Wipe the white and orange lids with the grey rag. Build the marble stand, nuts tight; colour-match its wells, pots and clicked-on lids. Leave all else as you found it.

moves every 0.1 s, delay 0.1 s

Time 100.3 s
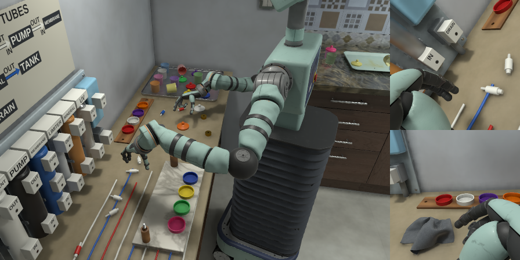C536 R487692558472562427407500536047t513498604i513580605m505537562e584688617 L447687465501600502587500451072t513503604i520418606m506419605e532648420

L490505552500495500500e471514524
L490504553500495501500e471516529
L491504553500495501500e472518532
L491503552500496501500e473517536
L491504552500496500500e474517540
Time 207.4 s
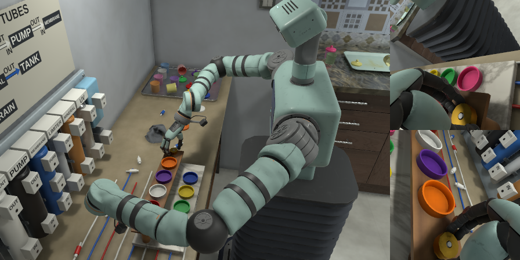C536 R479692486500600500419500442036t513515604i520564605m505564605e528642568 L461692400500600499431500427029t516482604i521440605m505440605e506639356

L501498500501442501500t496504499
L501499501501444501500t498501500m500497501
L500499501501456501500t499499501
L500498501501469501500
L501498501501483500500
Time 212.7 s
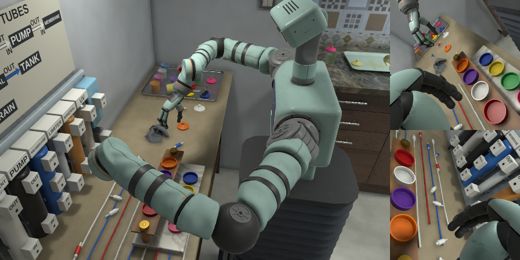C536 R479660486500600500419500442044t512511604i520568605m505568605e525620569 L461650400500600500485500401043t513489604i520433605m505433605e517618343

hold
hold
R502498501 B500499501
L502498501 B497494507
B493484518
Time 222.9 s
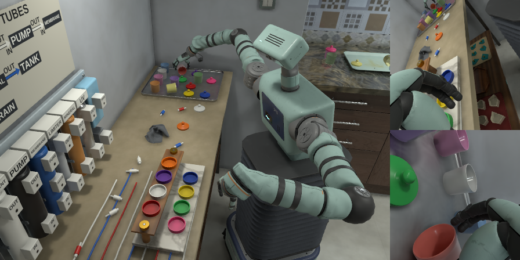C536 R482704699494592539401500484066t512500604i520579605m505579605e558637643 L523679412500600500529500404043t513489604i520433605m505433605e598650381

R501503500
hold
hold
hold
Rt500506500i500494500m500494500
Rt500511500i500489500m500488500
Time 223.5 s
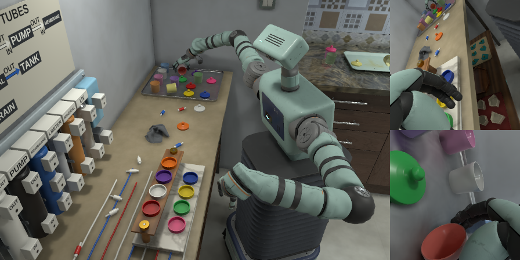C536 R482707699494592539401500484066t512500604i520578605m505579605e557638643 L523679412500600500529500404043t513489604i520433605m505433605e598650381

R502497499t500504500i500498500m500498500
Rt500501500i500499500m500499500
Rt500504500i500496500m500496500
Rt500504500i500497500m500497500
Rt501508500i500496500m500495500
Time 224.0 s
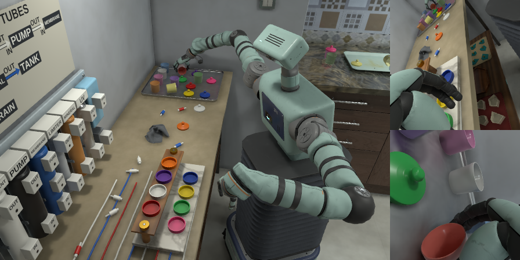C536 R482707699494592538401500484053t512507605i520572605m505572605e558638643 L523679412500600500529500404043t513489604i520433605m505433605e598650381

Rt501512499i499495500m500495499
hold
Rt501512499i499492500m500493499
Rt500512499i500492499
hold
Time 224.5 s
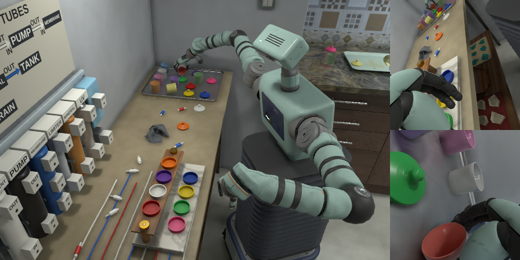C536 R482707699494592538401500484047t513510605i520570606m505569605e558638643 L523679412500600500529500404043t513489604i520433605m505433605e598650381

hold
hold
R501489499
R500479497
R500472488498500500500
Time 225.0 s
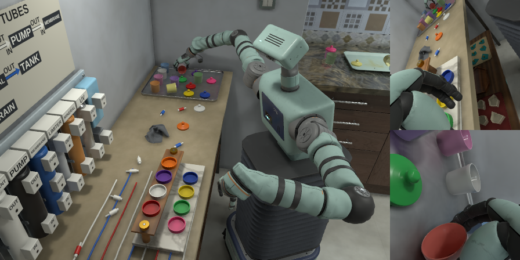C536 R482705699494592538401500484047t512509605i520569605m506569605e559638643 L523679412500600500529500404043t513489604i520433605m505433605e598650381

R500470478497500500500
R500473469496500500500
R499479461494501500500
R498484456492501501500
R497488453492500501500
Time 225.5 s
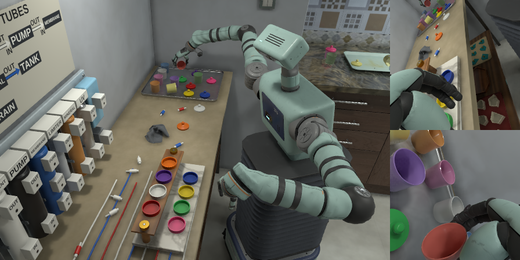C536 R481691683495595531401499485047t512509605i520569605m506569605e568632643 L523679412500600500529500404043t513489604i520433605m505433605e598650381

R497491450492500500500
R498493449491500500500
R498495448490501500500e505494498
R498495447490501500500
R497495447491500500500
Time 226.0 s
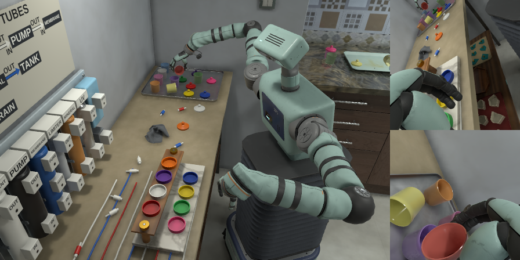C536 R479687655494598517401497487047t512509605i520569605m506569605e574626641 L523679412500600500529500404043t513489604i520433605m505433605e598649381

R497495448491500500500
R497495448491501500500
R498495447491501500500
R498495447490500500500
R498494448490500500500e489502501
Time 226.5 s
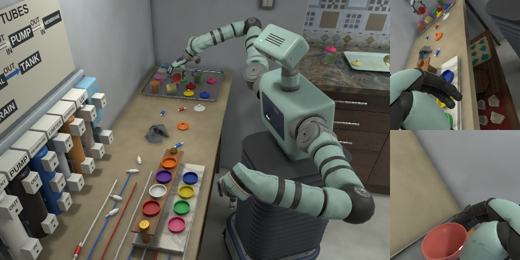C536 R477685626495600502401495489047t512509605i520569605m506569605e573622639 L523679412500600500529500404043t513489604i520433605m505433605e598649381

R498495449491500499500e487504502
R497495449491501500500e483504501
R497495449491501500500
R498494448491500500500
R498494449491500500500t502513499
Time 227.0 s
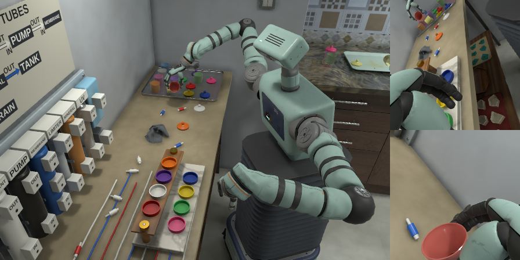C536 R476683599495599487401494491047t512509605i520569605m506569605e566623639 L523679412500600500529500404043t513489604i520433605m505433605e598649381

R497495449491501500500
R497495449491501499500
R498495449491501499500
R498495449491501500500
R498494449491500500500
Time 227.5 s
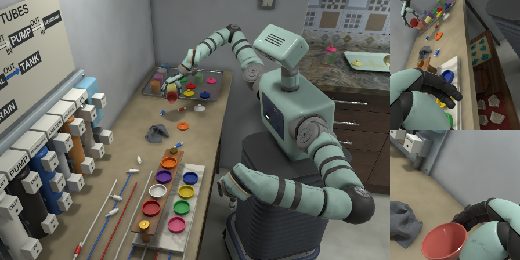C536 R474680567496596471400494494047t513509605i520569605m506569605e549630639 L523679412500600500529500404043t513489604i520433605m505433605e598649381

R498494449491500500500
R498495449492501500500e456520482
R497495449492501500500e456517476
R497494449491501500500
R498494449491501500500
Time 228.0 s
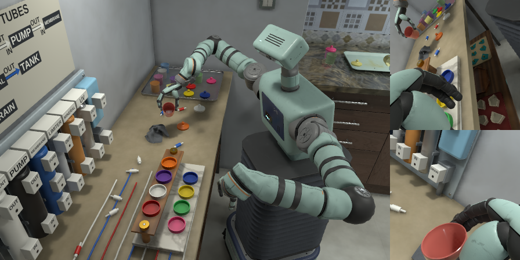C536 R472678538496590456400494496047t513509605i520569605m506568605e526641630 L523679412500600500529500404043t513489604i520433605m505433605e598649381

R498495449491500500500
R498495449491500499500
R498495450492501499500t500513499
R498494450492501500500
R498494450491500500500
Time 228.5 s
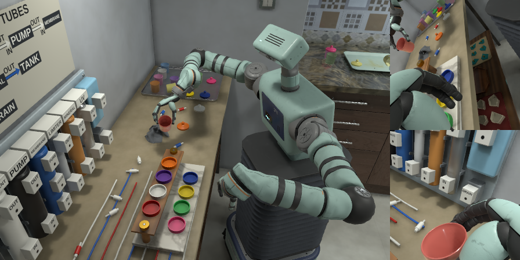C536 R470675509497582443400495498047t513509605i520569605m506568605e506649610 L523679412500600500529500404043t513489604i520433605m505433605e598649381

R497495450491500500500
R497496450491501500500
R497495450491501500500
R497495450491501500500e491508455
R497495450491501500500
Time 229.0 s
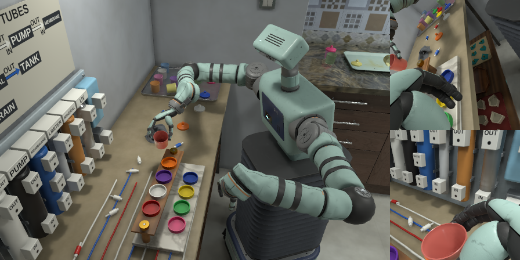C536 R468673479498572431400496499047t513509605i520569605m506568605e496656586 L523679412500600500529500404043t513489604i520433605m505433605e599649381

R497495451492500499500
R497495451492500499500
R496495451491501500500
R496495451491501500500
R496496451491501500500e510504454
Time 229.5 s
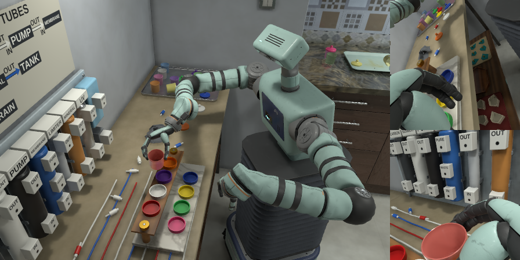C536 R467671453498562422400498500047t513509605i520569605m506568605e495660560 L523679412500600500529500404043t513489604i520433605m505433605e599649381

R496500451491501500500e514503454
R496504451491501500500e518504453
R496511455491501499500
R497518462493500500500
R498520477495500500500
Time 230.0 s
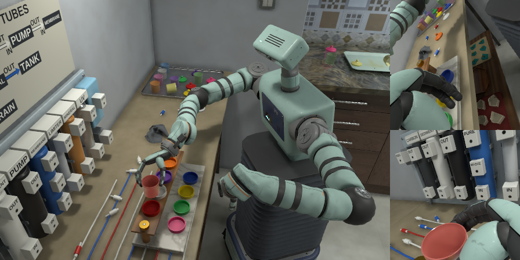C536 R465673424499549413400500501047t513509605i520569605m506568605e504662534 L524680412500600500529500404043t513489604i520433605m505433605e598649381

R498517492
R498510501
hold
hold
hold
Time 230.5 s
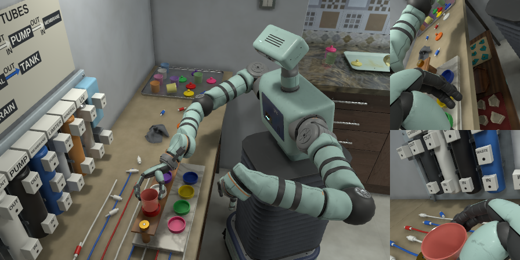C536 R464680417499545411400500501047t513509605i520569605m506568605e509666527 L523679412500600500529500404043t513489604i520433605m505433605e598649381

hold
hold
R501498503
R501498504
R501498504
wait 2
